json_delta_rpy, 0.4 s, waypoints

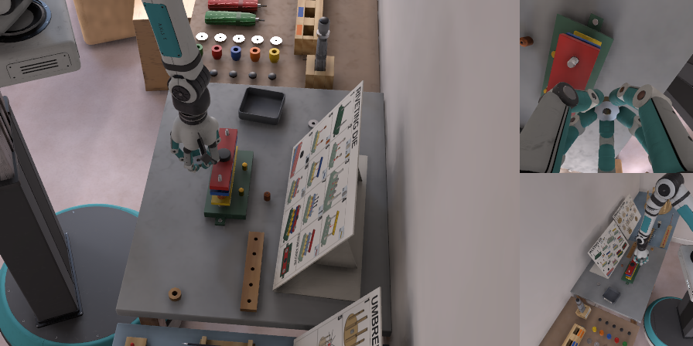R 365 -231 141, 0 1 -100, -58 82 0, 21, tips 0 -19 146, 18 -5 147, 11 16 146, -10 15 146, -16 -6 146. Base. Camera 191 -1216 1346, 19 59 -79, 95 -31 0

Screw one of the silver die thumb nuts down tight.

{"arm": {"position": {"x": 34.3, "y": -49.2, "z": 16.9}, "rotation": {"roll": -0.3, "pitch": 0.4, "yaw": 0.5}, "grip": 0.04, "thumb": {"thumb_x": 0.0, "thumb_y": 16.4, "thumb_z": -9.5}, "index": {"index_x": -22.0, "index_y": 6.6, "index_z": -13.8}, "middle": {"middle_x": -11.2, "middle_y": -19.8, "middle_z": -13.9}, "ring": {"ring_x": 12.8, "ring_y": -18.7, "ring_z": -13.6}, "little": {"little_x": 19.1, "little_y": 8.7, "little_z": -13.0}}, "base": {"forward": -0.1, "left": 0.0, "turn_left": 0.0}}
